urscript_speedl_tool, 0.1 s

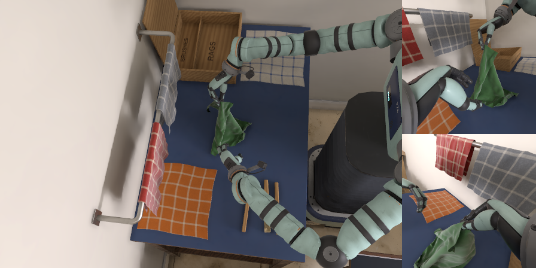R -42 1165 601, 3 88 -47, -97 -9 -23, 0, tips 16 36 106, 21 43 106, 4 34 103. L 0 1221 438, 19 78 59, 81 21 -55, 42, tips 12 -12 105, 18 -66 106, 3 -67 106. Base. Camera 1364, -8 92 38, 100 9 0

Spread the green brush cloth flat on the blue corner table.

speedl(in_tool([0.000, 0.000, 0.000, 0.00, 0.00, 0.00]), a=5) # right
rq_move(254) # right
set_thumb([0.000, 0.000, 0.000]) # right
set_index([0.000, 0.000, 0.000]) # right
set_middle([0.000, 0.000, 0.000]) # right
speedl(in_tool([0.051, 0.008, -0.002, -0.17, -0.61, 0.25]), a=5) # left
rq_move(123) # left
set_thumb([0.000, 0.000, 0.000]) # left
set_index([0.000, 0.000, 0.000]) # left
set_middle([0.000, 0.000, 0.000]) # left
set_base([0.000, 0.000, 0.00])
